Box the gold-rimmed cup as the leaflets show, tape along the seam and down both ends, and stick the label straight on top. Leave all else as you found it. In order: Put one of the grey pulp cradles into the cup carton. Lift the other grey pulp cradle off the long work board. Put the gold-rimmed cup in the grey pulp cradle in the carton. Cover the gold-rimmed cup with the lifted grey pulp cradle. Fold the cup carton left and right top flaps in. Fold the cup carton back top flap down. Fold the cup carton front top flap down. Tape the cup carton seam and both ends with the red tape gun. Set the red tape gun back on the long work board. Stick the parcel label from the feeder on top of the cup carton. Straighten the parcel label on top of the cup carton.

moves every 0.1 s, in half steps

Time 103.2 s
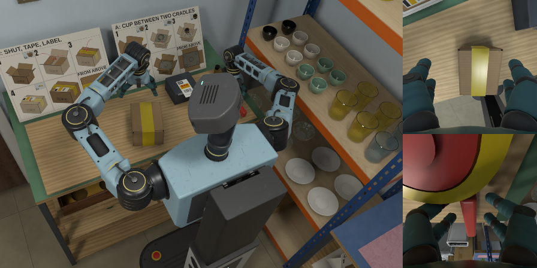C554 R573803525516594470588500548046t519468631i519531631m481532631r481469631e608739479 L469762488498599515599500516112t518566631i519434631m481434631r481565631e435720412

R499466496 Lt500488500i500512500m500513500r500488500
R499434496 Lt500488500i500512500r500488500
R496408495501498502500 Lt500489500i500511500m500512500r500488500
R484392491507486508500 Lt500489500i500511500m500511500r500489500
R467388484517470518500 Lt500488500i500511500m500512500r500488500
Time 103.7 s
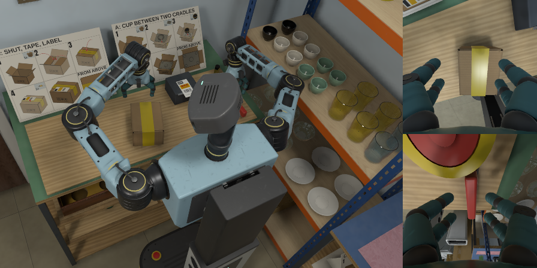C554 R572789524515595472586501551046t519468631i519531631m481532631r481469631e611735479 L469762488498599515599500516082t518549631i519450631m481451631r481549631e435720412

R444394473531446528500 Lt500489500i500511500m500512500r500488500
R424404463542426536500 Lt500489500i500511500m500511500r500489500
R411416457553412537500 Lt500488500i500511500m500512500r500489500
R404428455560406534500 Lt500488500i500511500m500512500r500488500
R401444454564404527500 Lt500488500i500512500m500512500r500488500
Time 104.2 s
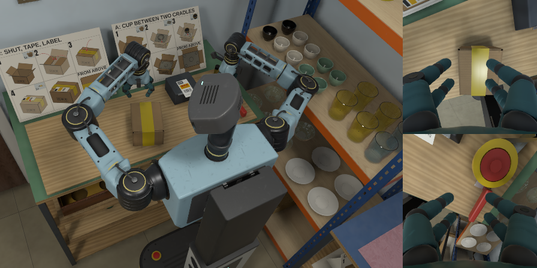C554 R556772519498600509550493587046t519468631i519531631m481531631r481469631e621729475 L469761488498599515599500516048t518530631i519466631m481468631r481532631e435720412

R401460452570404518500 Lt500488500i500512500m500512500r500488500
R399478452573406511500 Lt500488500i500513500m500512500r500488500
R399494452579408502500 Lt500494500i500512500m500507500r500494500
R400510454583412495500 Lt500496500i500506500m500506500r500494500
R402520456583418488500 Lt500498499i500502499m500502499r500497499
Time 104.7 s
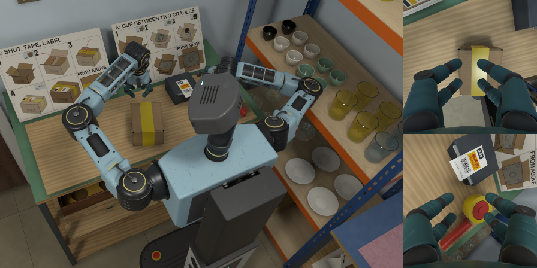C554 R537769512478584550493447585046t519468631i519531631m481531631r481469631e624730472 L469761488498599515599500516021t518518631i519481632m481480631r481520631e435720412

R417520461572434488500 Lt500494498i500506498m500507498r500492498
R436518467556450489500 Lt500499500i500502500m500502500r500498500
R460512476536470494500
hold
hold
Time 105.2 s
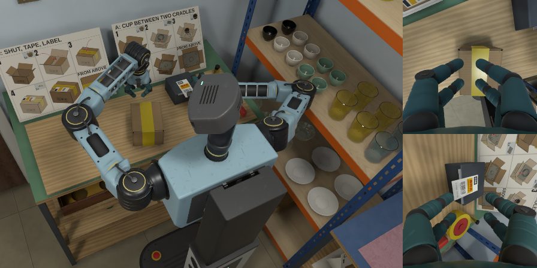C554 R527772508466567566470426560046t519468631i519531631m481531631r481469631e621735473 L469762488498599515599500516017t518516631i519483631m481483631r481517631e435720412

R496500495 Lt500501500
hold
hold
R499508503t500505500i500495500m500495500r500505500
R498520505500498500500
R496540512t500505500m500495500r500505500
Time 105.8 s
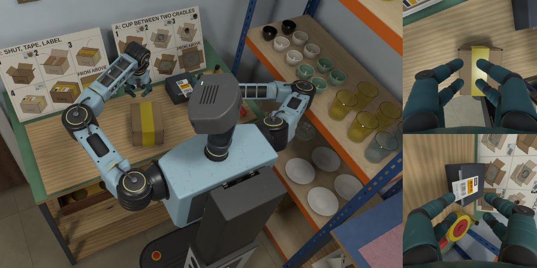C554 R526773508466567566469426559040t519472631i519528631m481529631r481472631e621735473 L469762488498599515599500516018t518517631i519483631m481483631r481517631e435720412

R493554517t500506500i500495500m500495500r500506500
R492566520500498500500i500495500m500495500
R493568517t500504499i500495499m500494499r500506499
R494564513t500511497i500484496m500483495r500517495
R497556510t500501500i500499500m500499500r500501500
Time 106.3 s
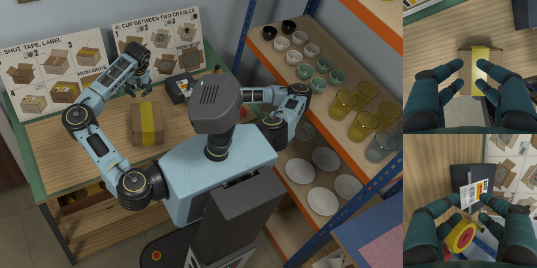C554 R525784512465567565469426559028t519478631i519522630m481522631r481479631e620739473 L469762488498599515599500516018t518517631i519483631m481483631r481517631e435720412

R496546508t500498501i500502501r500497501
R493534511e487510505
R489522517e484506508
R486508522e482500510
R488500521
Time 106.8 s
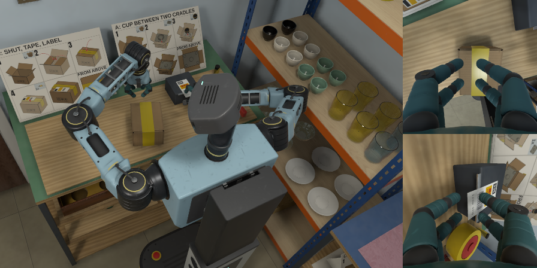C554 R523792515465567565468426559027t519478631i519521631m481521631r481479631e617741474 L469762488498599515599500516018t518517631i519483631m481483631r481517631e435720412

R489498517
hold
hold
R500498500
hold
hold
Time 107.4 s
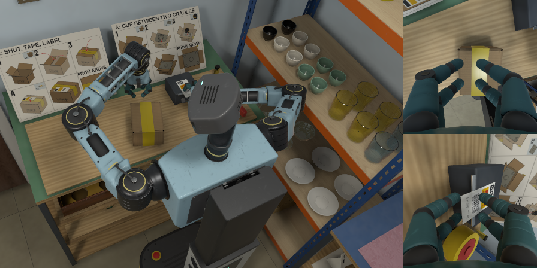C554 R522792518465567565468426559027t519478631i519521631m481522631r481479631e616741475 L469762488498599515599500516018t518517631i519483631m481483631r481517631e435720412

hold
Rt500505500i500496500m500495500r500505500
hold
Rt500506500i500495500m500495500r500505500
Rt500506500i500495500m500495500r500505500
Rt500506500i500496500m500495500r500505500
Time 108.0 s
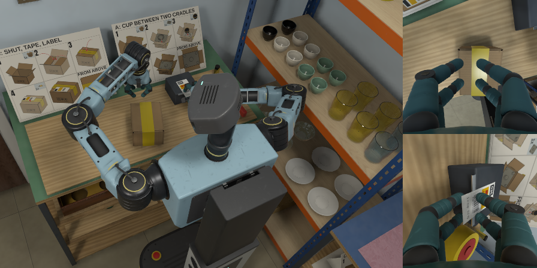C554 R522792518465567565468426559014t519486631i519516631m481516631r481485631e616741475 L469762488498599515599500516018t518517631i519483631m481483631r481517631e435720412

Rt500506500i500496500m500495500r500505500
Rt500506500i500496500m500495500r500505500
Rt500506500i500496500m500495500r500505500
Rt500505500i500496500m500495500r500505500
Ri500495500m500495500r500505500
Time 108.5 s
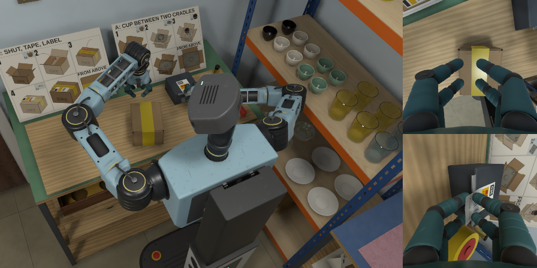C554 R522792517465567565468426559001t519494632i519511631m481509631r481492631e616741475 L469762488498599515599500516018t518517631i519483631m481483631r481517631e435720412

Ri500499500m500499500r500501500
Rt500505497i500495497m500494497r500505497
Rt500507496i500491495m500490495r500509495
hold
Rr500507497
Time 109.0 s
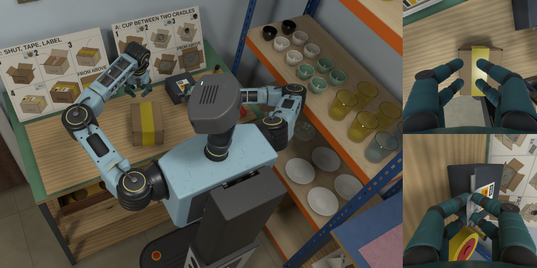C554 R522792518465567566468426559000t519496630i519510630m481508631r481494630e616741475 L469762488498599515599500516018t518517631i519483631m481483631r481517631e435720412

hold
hold
R501494496 L499500498
R502488493 L498500501
R504478488t500505498 L498500505
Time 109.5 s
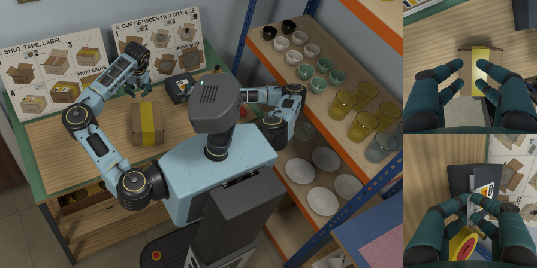C554 R522791518465567565468426559000t519496630i519509630m481508631r481495630e616741475 L469762488498599515599500516018t518517631i519483631m481483631r481517631e435720412

R509470482i500492497 L499500509
R510460480 L499500511
R509452482 L498502513
R507434483 L496504514
R504418482 L496504512
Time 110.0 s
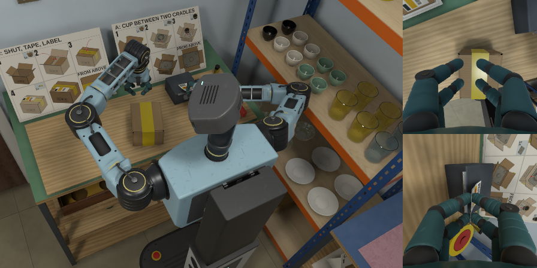C554 R524782514465567565468426559000t519497630i519509630m481508631r481495630e619738474 L469762491498599515599500516018t518517631i519483631m481483631r481517631e437720414

R495410468500502500500 L496502512
R481412451500506500500 L496502512
R455424425502514499500 L496502512
R429438400503522501500 L496502514
R410446381503528501500e329502557 L496502514
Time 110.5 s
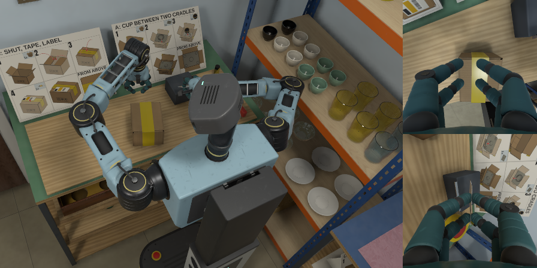C554 R517767502470567568473426561000t519497630i519509630m481508631r481495630e611736478 L468763494498599515599500516018t518517631i519483631m481483631r481517631e439720415

R402450371504530501500e297470549 L496502512
R399452368504532501500e280430531 L496502512
R398456370506532500500e275406504 L496502512
R393466385506528500500 L498502511
R383480407504522499500e314402452 L496502512e513500506
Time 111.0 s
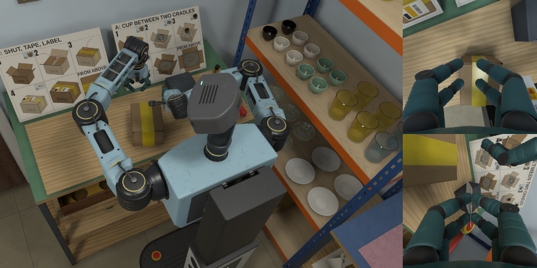C554 R499759480483565574486424563000t519497630i519509630m481508631r481495630e570726484 L467764497498599515599500516018t518517631i519483631m481483631r481517631e442720417

R371500439502514499500e342400436 L498502513e515502507
R364514467e371402428 L498502513
R382520488e401438433 L499502511
R408518498e432472449 L501500508
R443512501e463496473
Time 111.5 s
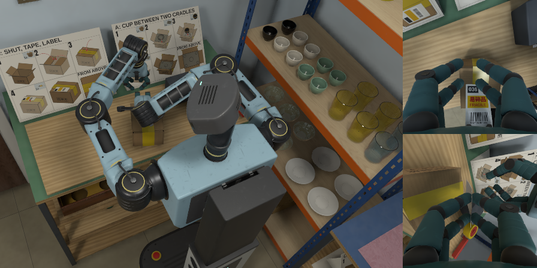C554 R475762473489564576489423563000t519497630i519509630m481508631r481495630e544711471 L466764499498599515599499516018t518517631i519483631m481483631r481517631e444720419

Rt500503499m500491496
hold
hold
hold
hold
hold
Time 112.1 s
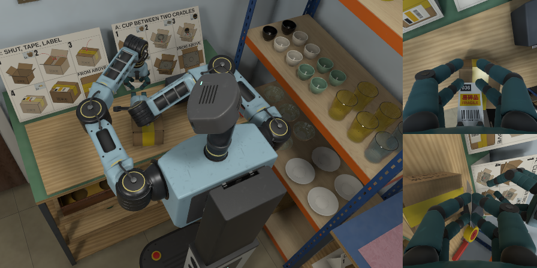C554 R471763473488565575489424564000t519496630i519509630m481507631r481495630e542711470 L467764500498599515599500516018t518517631i519483631m481483631r481517631e444720419

hold
R503500501 L504498499
hold
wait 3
R503508497 L503502497
R502520495 L503504497
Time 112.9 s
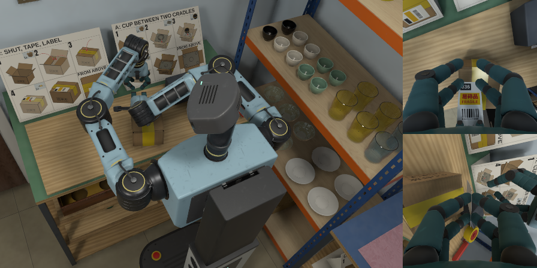C554 R471763473488565575489424564000t519496630i519509630m481507631r481495630e542711470 L467764500498599515599500516018t518517631i519483631m481483631r481517631e444720419

R502540493 L502508495
R501554489503500501500 L502510493
R501554485504500501500 L501512491501500502500
R504548482507502502500 L503512490
R505540477509500501500 L503514490
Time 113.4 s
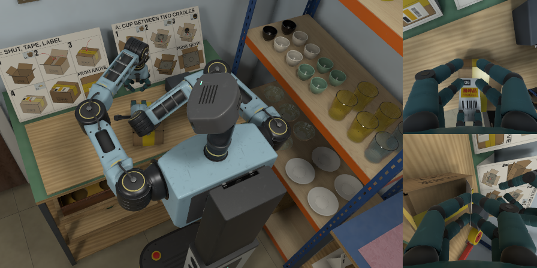C554 R471772472488563577490422562000t519496630i519509630m481507631r481495630e540715469 L467766499497599516599500516018t518517631i519483631m481483631r481517631e443721418

R507534477510500503500 L504516488
R507534477509500501500 L505520484
R505530477507500502500 L505524479
R504526482506500500500 L507532470
R504518486504500501500 L507536464
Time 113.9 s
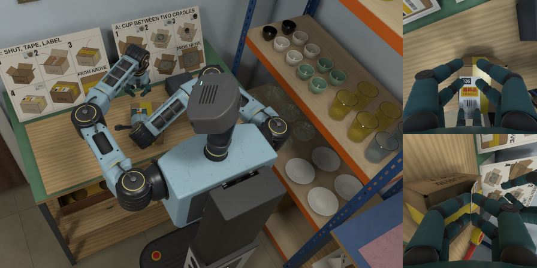C554 R472779467487558580491419557000t519496630i519509630m481507631r481495630e536719466 L468771495497599516599500516018t518517631i519483631m481483631r481517631e440723416

R504512492t500504498m500490495r500505498 L508542463
L507542466
L506544475
L506544481
L504540486
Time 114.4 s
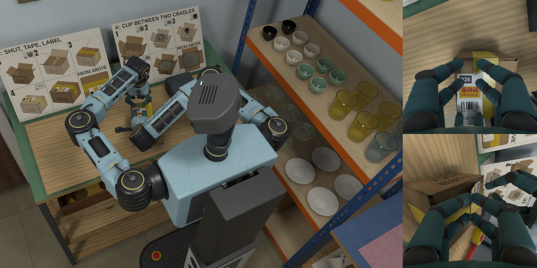C554 R472780467487557581491418557000t519496630i519509630m481507630r481495630e535720465 L469780490497599516599500516018t518517631i519483631m481483631r481517631e436727413

L503534490
L502526495
L503518497
hold
hold
hold
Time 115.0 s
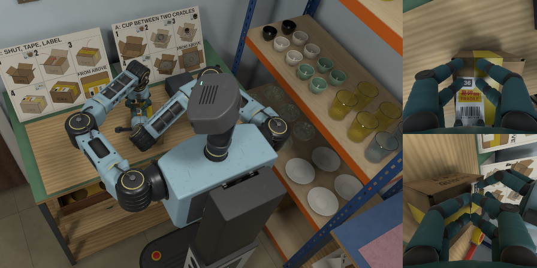C554 R472780467487557581491418557000t519496630i519509630m481507630r481495630e535720465 L469784489497599516599501516018t518517631i519483631m481483631r481517631e436729412

Rt500502499i500496499m500495498r500503499
Rt500499500i500499500m500499500r500499500
Rt500498500i500502500m500502500r500498500
Rt500496500i500504500m500504500r500496500
R502498499t500487500i500512500m500512500r500489500
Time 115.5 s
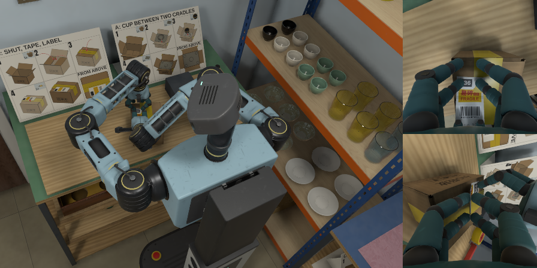C554 R472780467487557581491418557000t519494630i519510630m481509630r481493630e535720465 L469784489497599515599501516018t518517631i519483631m481483631r481517631e436729412

Rt500475500i500521501m500521501r500475500
Rt500472499i500516501m500517501r500473500
Rt500478498m500511500r500476498 Lm500500501
Rt500485498r500484498
Rr500487499
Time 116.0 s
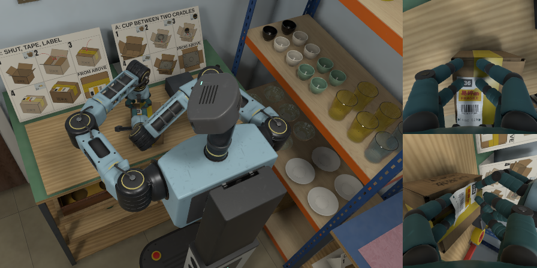C554 R472780467487557581491418556042t518470629i519528631m481527631r481470630e535720465 L469784489497599515599501516018t518517631i519483631m481483631r481517631e436729412

Rt500492501i500498500m500498500r500492501
Rt500502501i500492498m500492498r500504501
Rt500506501i500488497m500488497r500510500
Rm500490498
Rt500504501i500494499r500507500 Lm500500501
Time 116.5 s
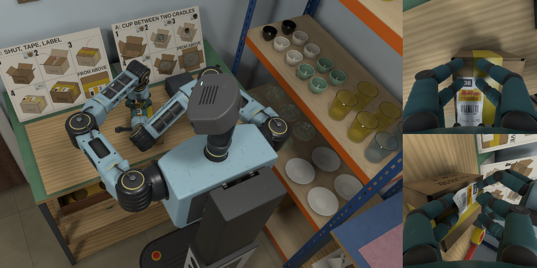C554 R472780467487557581491418556032t518473630i519521629m481520629r481474630e535720465 L469784489497599515599501516018t518517631i519483631m481483631r481517631e436729412

hold
Ri500500501m500500501r500501501
R502496499t500501500
R502494499i500501501 Lm500500501r500499500
R502494499i500501501m500501501
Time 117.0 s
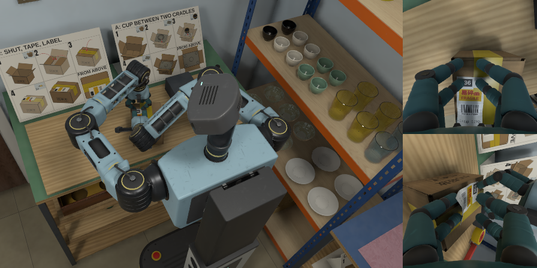C554 R472780466487557581491418557026t518476630i519518630m481517630r481478630e535720465 L469784489497599515599501516018t518517631i519483631m481483631r481517631e436729412

R502492499
R501492497i500501501m500501501
R501492497r500499500
hold
R503496497r500499500
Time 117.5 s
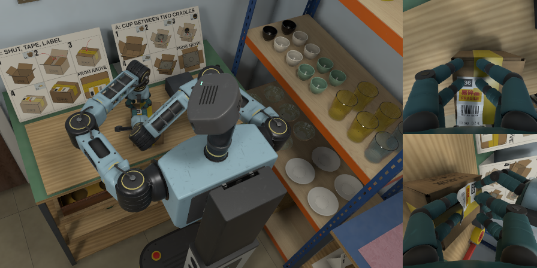C554 R472779467487557581491418557027t518476630i519519631m481518631r481477631e535719465 L469784489497599515599501516018t518517631i519483631m481483631r481517631e436729412

Lm500499501
Rt500496500i500509500m500510500r500495500
Rt500495501i500510500r500494500
Rm500509500
hold
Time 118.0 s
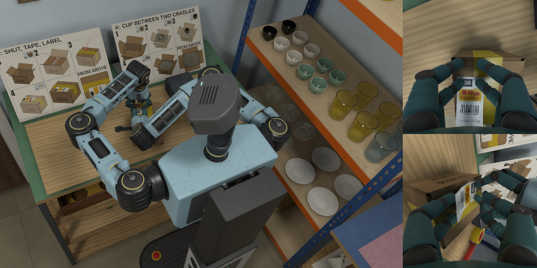C554 R472778466487557581491418557039t518472631i519527631m481527631r481472631e536719465 L469784489497599515599501516018t518517631i519483631m481483631r481517631e436729412

hold
hold
R502498493
R504498486
R506498475498500501500 Lm500498501
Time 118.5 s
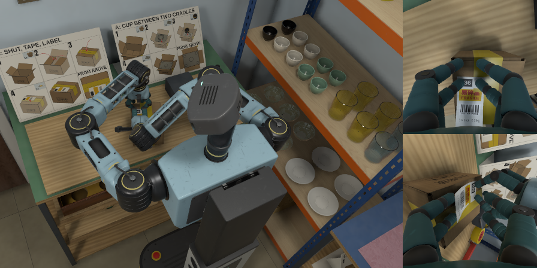C554 R472778465487557581491418557041t518472631i519529631m481529631r481471631e535719465 L469784489497599515599501516018t518517631i519483631m481483631r481517631e436729412

R512496466496500499500
R529490467487500498500e509484507
R549480470477500495500e529454522 Lr500499501
R570472482466500495500e554438539
R588466493459502493500
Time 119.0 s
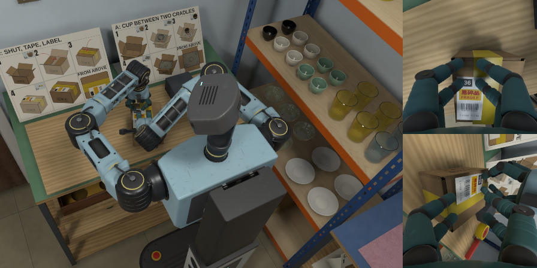C554 R478776459487565575489424565042t518471631i519529631m481529631r481471631e538714467 L469784489497599515599500516018t518517631i519483631m481483631r481517631e436729412

R605462510458502493500 L501506497
R618458529458502493500 L501508491
R630458546459502493500 L504508480
R635458555461502492500 L506508468
R639458560463502492500 L507508459r500501500
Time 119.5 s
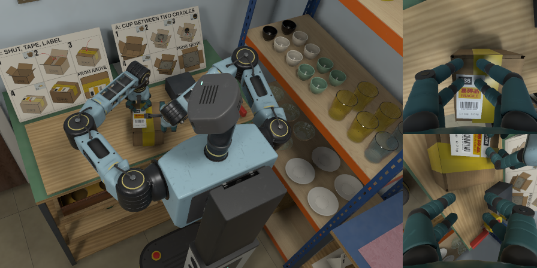C554 R501769465490584553487446583042t518471631i519529631m481529631r481471631e565708481 L469784487497599516599500516018t518517631i519483631m481483631r481515631e434730411

R639456560463500492500 L507508458m500498500r500502500
R638458562463500492500 L506508456r500503500
R633460560464500493500 L506508456
R611466551470502493500 L506506456
R585474538477502495500 L506508456r500503501
